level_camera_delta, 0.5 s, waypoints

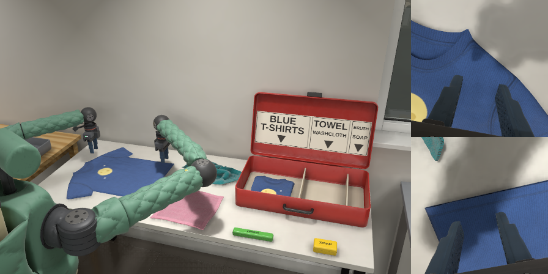R -246 1066 1899, 0 100 0, -31 0 -95, 40. L -660 1069 2035, 0 100 -1, 20 1 98, 40. Base. Camera 1146, -1 44 90, 100 3 0

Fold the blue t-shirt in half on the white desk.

R497555503501500500500 L494554505501513500500 B500500500
